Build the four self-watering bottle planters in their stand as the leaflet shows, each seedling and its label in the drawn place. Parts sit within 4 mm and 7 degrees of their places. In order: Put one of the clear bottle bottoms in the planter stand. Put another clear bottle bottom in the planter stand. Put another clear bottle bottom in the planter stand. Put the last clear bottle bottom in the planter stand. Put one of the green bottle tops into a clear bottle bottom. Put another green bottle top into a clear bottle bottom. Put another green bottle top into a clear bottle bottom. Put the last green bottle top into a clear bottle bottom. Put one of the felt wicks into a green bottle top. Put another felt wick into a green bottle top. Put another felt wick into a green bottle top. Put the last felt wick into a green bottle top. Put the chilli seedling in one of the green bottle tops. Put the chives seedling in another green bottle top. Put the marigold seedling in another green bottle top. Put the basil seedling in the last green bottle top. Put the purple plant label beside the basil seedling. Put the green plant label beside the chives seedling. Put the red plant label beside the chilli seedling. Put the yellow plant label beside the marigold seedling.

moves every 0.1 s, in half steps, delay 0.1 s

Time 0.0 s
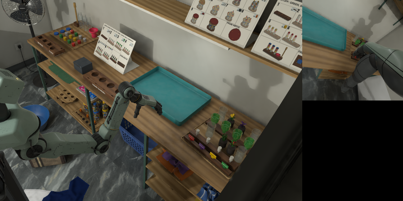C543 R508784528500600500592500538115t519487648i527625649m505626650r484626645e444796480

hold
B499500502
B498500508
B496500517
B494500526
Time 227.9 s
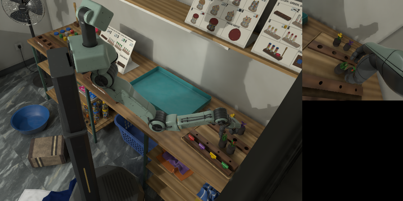C543 R634812512499600501589501545061t519516649i531596650m508596650r486549579e528777507

R554508470497506497500
R532506484497504497500
hold
R501500504
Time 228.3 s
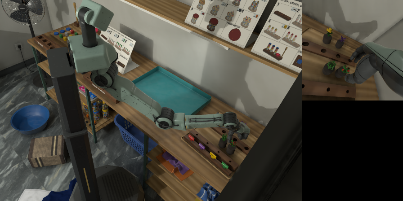C543 R642814508499600500591501542061t519516649i531596650m508596650r486549579e533771505

hold
hold
hold
hold
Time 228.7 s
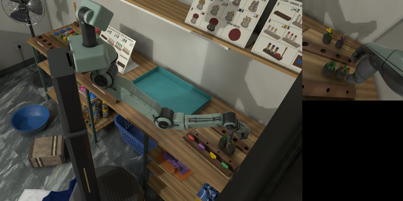C543 R642814508500600499591500542061t519516649i531596650m508596650r486549579e533771505

R500526503
R498554504
R498570504501498501500
R499572501t500505500i500498500m500498500
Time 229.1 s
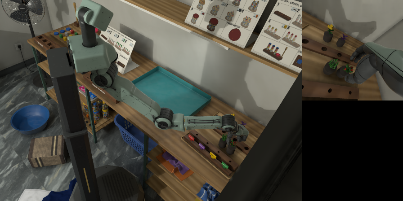C543 R642824509499600500590501543061t519516649i531596650m508596650r486549579e532772506

R499566499t500508500i500495500m500494500
R499554499i500491500m500491500
R500530500t500505500i500490500
Rt500504500i500494500m500494500
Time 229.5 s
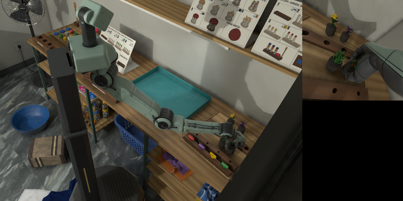C543 R641835508499600500590501543045t520523649i531588650m508588650r486549579e532772505

Rt500500499i500499500m500499500
Rt500504499i500499499m500498499r500500499
Rt500508499i499496499m500497499r500500497
Rt501510499i499495499m500496499r500500496
hold
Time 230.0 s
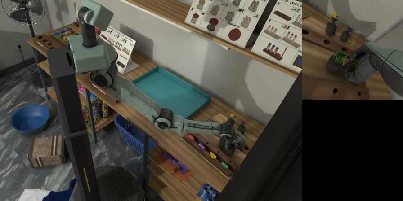C543 R641835508500600500590500543043t520524649i531586650m508587650r486549577e532772505

Rt501511498i500494499m500494498r500500497
Rr500500497
Rr500500497
Rr500501497
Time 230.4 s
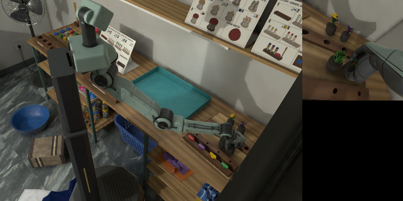C543 R641835508500600500590500543042t520525649i531586650m509586650r486549573e532772505

hold
R500496500r500501497
R500478500
R500454500r500501497
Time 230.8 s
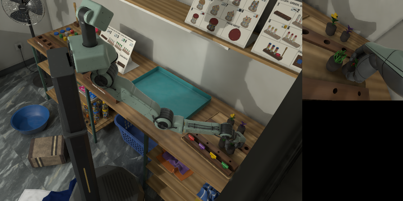C543 R641834508500600500590500543042t520525649i531586650m509586650r486550570e532773505

R499426501
R497404500
R494394500
R489396502
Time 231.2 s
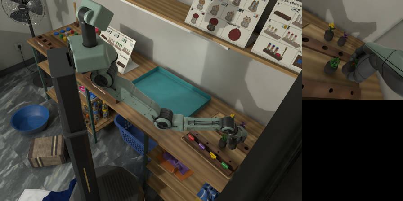C543 R641817508500600500590500543042t520525649i531586650m509586650r486551568e532772505

R468414516501496501500
R445434532501494501500
R427460551501492501500
R421482565500490503500
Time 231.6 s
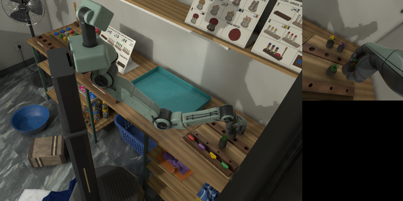C543 R632799513501600500589499546042t520525649i531586650m509586650r486551568e528778508

R419496569500490503500
R422500569500490503500
R434500561500492503500
R449500547500494503500
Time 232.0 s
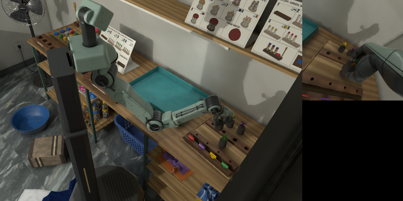C543 R615798528501600500586499552042t520525649i531586650m509586650r486551568e517788514

R471500527
R491500511503498503500
R500500503
hold
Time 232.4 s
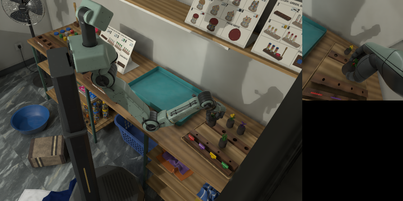C543 R609798533500600500585500553042t520525649i531586650m509586650r486551568e515789516

R497500503
R482496525500498500500
R464494547500494500500
R448494567500494500500
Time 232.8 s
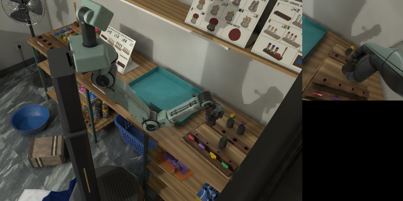C543 R608798535500600501584500554042t520525649i531586650m509586650r486551568e515790517

R436494581499492501500
R431494585499492501500
R432496582501492501500
R430498581501490501500
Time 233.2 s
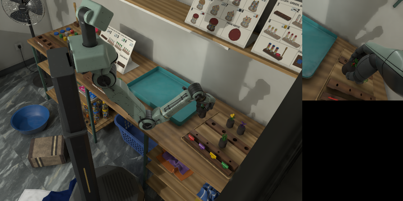C543 R592796554500600500581500559042t520525649i531586650m509586650r486551568e505796525

R426498579501490501500
R425500578501492501500
R423502576501492501500
R421502573499490501500
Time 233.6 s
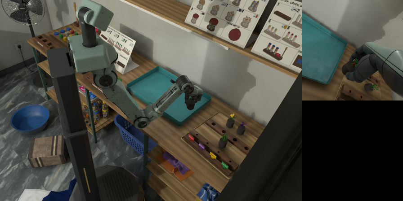C543 R575796571500600500577500564042t520525649i531586650m509586650r486551568e496800532

R419502572500490503500
R419502569501490501500
R418504567501490501500
R417502566501490501500
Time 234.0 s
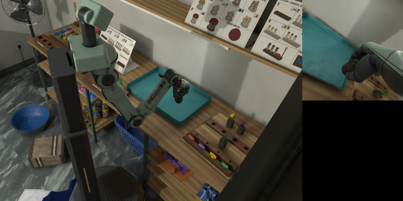C543 R557797587500600500572500570042t520525649i531586650m509586650r486551568e486803536

R414502566501490501500
R414502566501490501500
R415500565501492501500
R415500565501492501500
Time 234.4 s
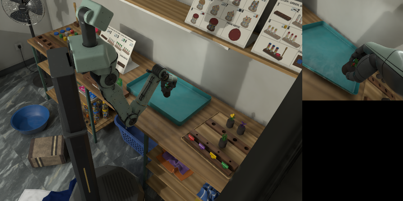C543 R538797602500600500566500575042t520525649i531586650m509586650r486551568e477805540

R414500563500490500500
R415498565500490500500
R415498565500490503500
R414496566500492503500
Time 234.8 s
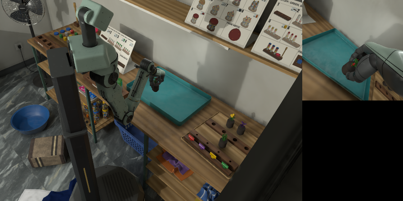C543 R518797616500600499561500579042t520525649i531586650m509586650r486551568e471805544

R415496565501492501500
R415496565501490501500
R415494565501492501500
R414494563501492501500
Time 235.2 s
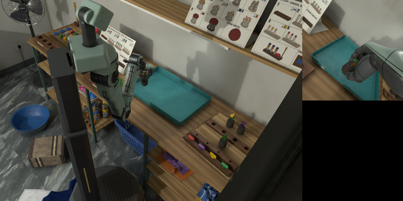C543 R501797629500600499556501583042t520525649i531586650m509586650r486551568e467804549

R413492562501492501500
R411492560501492501500
R410490559501492501500
R407488553501492501500
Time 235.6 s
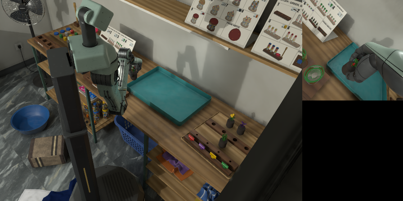C543 R479795644500600499551501586042t520525649i531586650m509586650r486551568e459800560

R405488547501492501500
R402488541501492501500
R401488534501492501500
R398496528500492500500
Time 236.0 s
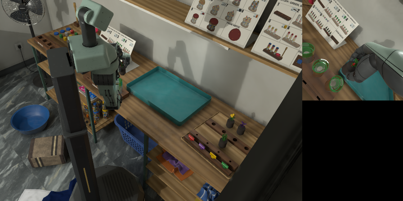C543 R457792654499600499546501589042t520525649i531586650m509586650r486551568e450797568

R401504523500494500500
R429520514501494501500
R460532507
R487524501
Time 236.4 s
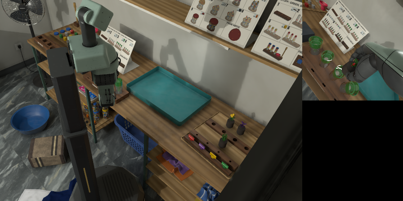C543 R439795658500600499542501591042t520525649i531586650m509586650r486551568e444796567

R499508499
hold
hold
hold
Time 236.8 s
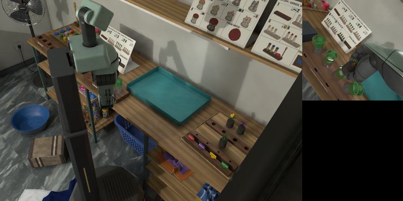C543 R438797658499600500542501591042t520525649i531586650m509586650r486551568e444797567

hold
hold
R501524499
R501548499
R501554499
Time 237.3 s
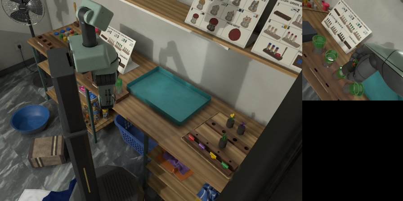C543 R438801658499600499542501591042t520525649i531586650m509586650r486551568e444799564

R500546500
R500526500
hold
R500500500
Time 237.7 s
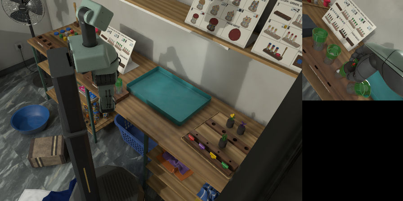C543 R438809658499600499542501591042t520525649i531586650m509586650r486551568e445800560

hold
Rt501508499i499495499m500496499r500501500
Rt500503500i500498500m500499500
R500498500500502500500t500499500i500501500m500501500r500499500
Rr500499500
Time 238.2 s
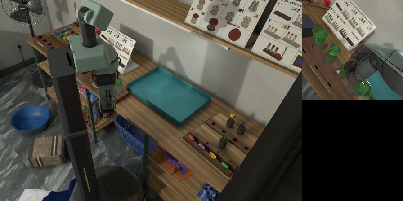C543 R438809658499600500542501591043t520524649i531586650m509586650r486552568e445800560

Rt500499500i500501500m500501500
Ri500501500m500501500
Rt500497500i500503500m500503500
Rt500494500i500507500m500507500r500499503
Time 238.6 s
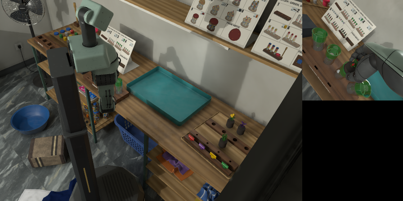C543 R438809659499600500542501591046t520523649i531587650m509588650r486550568e445800560

Rr500499506
Rt500497500r500498508
Rr500499507
R501496499r500499506
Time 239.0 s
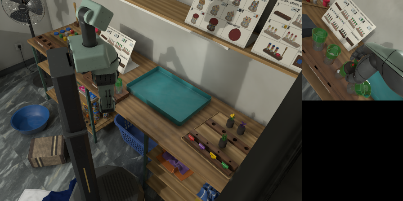C543 R438809659499600500542501591058t519517649i531594650m509595650r486549575e445800560

R501472499
R503446497500498500500t500499500i499502500m499501500r500500502
R524440491
R550448481499500499500m500501500
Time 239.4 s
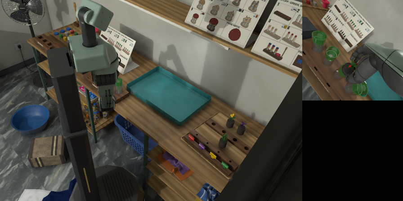C543 R439801658499600500542500591059t520517649i531595650m508595650r486548579e445798564

R573478468499502499500
R588506460500504500500
R592518453
R591516446
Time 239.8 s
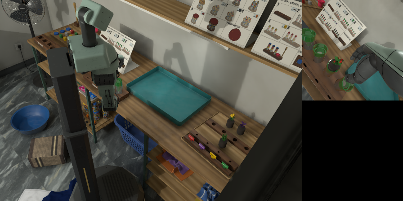C543 R453797652499600500543500590060t519517649i530596650m508596650r486548579e450800561

R589516443499502499500
R586514440499504499500
R585512435
R583510434499502499500
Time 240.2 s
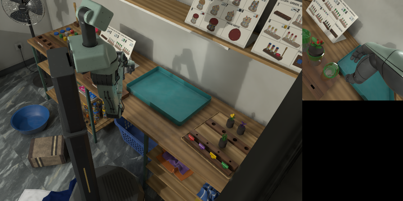C543 R476801638499600500544500590060t519517649i530596650m508596650r486548579e459805547

R580508434499504499500
R580508434
R581506431
R581504431499502499500
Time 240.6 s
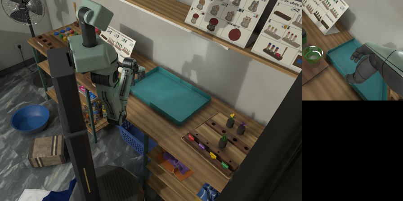C543 R494803623499600500546500589060t519517649i530596650m508596650r486548579e463807537

R581506431500504500500
R579506430
R579504430499504499500
R581502431
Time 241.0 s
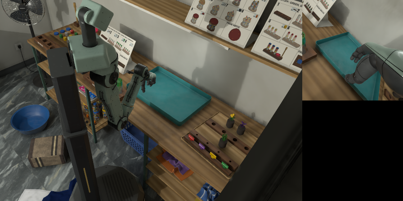C543 R512804607499600501547500588060t519517649i530596650m508596650r486548579e465808531

R581502431
R581504431499502499500
R581504431499504499500
R581502431
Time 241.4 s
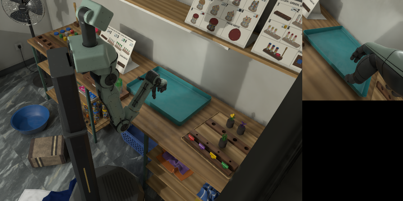C543 R531805592499600501549500587060t519517649i530596650m508596650r486548579e470808529

R579502432499502499500
R575502436499504499500
R545500461
hold
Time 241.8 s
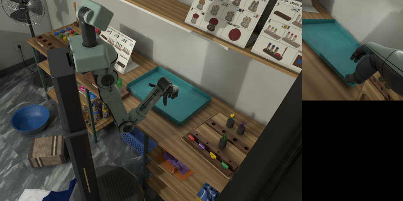C543 R547805578499600501551500586060t519517649i530596650m508596650r486548579e478806527

R499500501
hold
R500500500
hold
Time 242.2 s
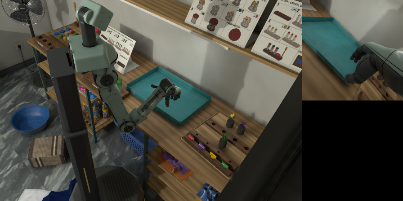C543 R548805577500600500551500586060t519517649i530596650m508596650r486548579e478806527

R501500499
hold
hold
R537500472
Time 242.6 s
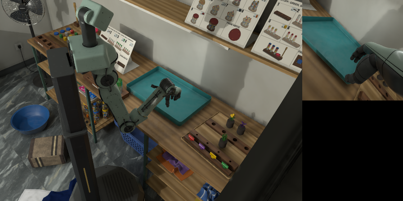C543 R548805577500600500551500586060t519517649i530596650m508596650r486548579e478806527

R573502441500502500500
R586504431
R585504433500502500500
R582502435
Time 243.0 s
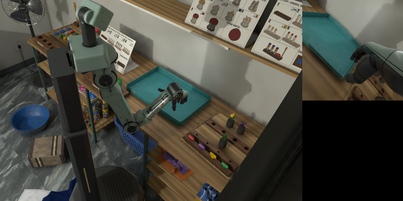C543 R563806565499600501552500586060t520517649i530596650m508596650r486548579e489803524

R582504438499502499500
R585506438499504499500
R586506437
R587506438499502499500
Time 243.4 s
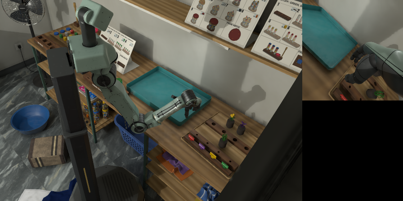C543 R582807551499600501553500585060t520517649i530596650m508596650r486548579e502798520

R586508440499504499500
R586508443
R589510446499502496500
R591512446499502496500
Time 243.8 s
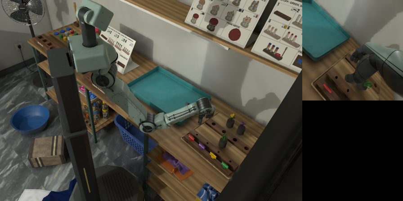C543 R602809538499600501554500584060t520517649i530596650m508596650r486548579e515789514

R589512446499504499500
R584512450
R580512456499502496500
R568510462499502496500
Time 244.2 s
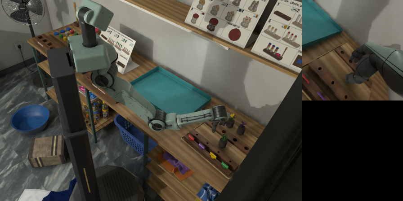C543 R621812526498600500556500583060t520517649i530596650m508596650r486548579e529776508

R555508471
R533504483
R512500495
R501500501
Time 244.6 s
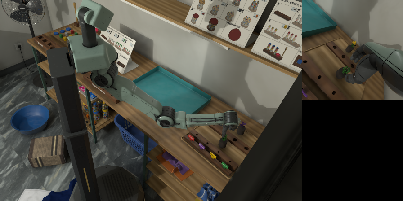C543 R631813521499600500556500583060t520517649i530596650m508596650r486548579e535769506

hold
hold
hold
hold
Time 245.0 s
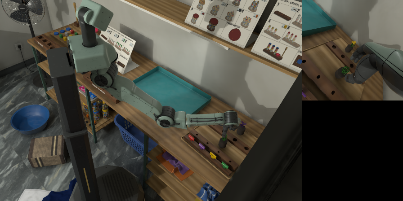C543 R631813521500600500557500582060t520517649i530596650m508596650r486548579e535769506

hold
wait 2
R499500501
hold
R499500501
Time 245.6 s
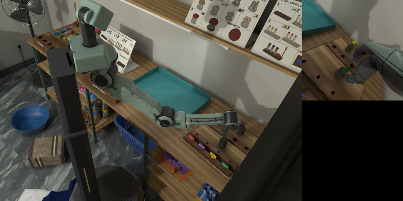C543 R631813521500600500557500582060t520517649i530596650m508596650r486548579e534769506

hold
hold
R499520499500502500500
R499540499
R499552499
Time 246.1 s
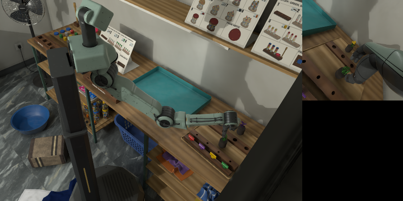C543 R631817521500600500557500582060t520517649i530596650m508596650r486548579e534771506

R500552500
R500556500
R500554500t500502500i500498500m500498500
R500546500t500506500i500495500m500495500
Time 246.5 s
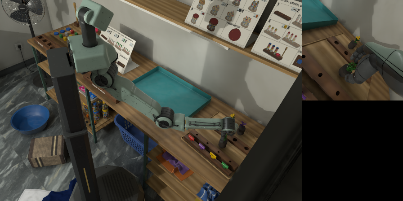C543 R631829521500600500557500582060t520517649i530596650m508596650r486548579e533771506

R500536500t500509500i500492500m500491500
R500520500t500511500i500490500m500490500
Rt500504500i500495500m500495500
Rt500498500i500495500m499500500
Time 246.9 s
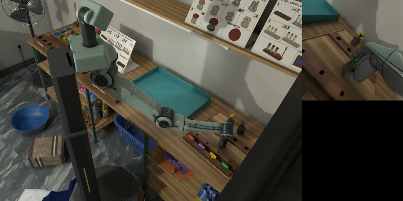C543 R631835521500600500557500582044t520525649i530588650m508588650r486548579e533771506

Rt500503499i500499500m500498499
Rt500508498i500498499m500496498r500501497
Rt501512498i500498499m500495498r500500496
Ri500497499
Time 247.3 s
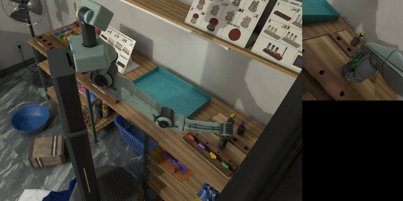C543 R631835521500600500557500582042t520525648i531586650m508587650r486549578e533771506

Ri500496500m500494499r500500497
Rr500500497
Ri499495499r500500497
Rr500501497
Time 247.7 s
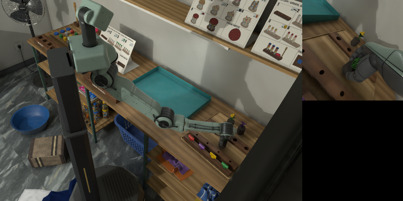C543 R631835521500600500557500582041t520526648i531586650m508587650r486549574e533771506

Rr500501497
R499496501
R497482503i500496499r500501497
R491468508
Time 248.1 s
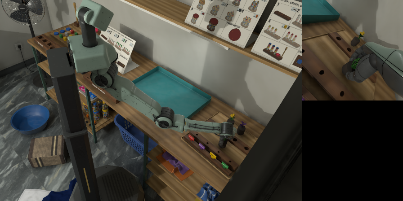C543 R631835521500600500557500582041t520526649i530585650m508587650r486550570e533772506

R475466523
R459472538r500502499
R450474549
R441476560
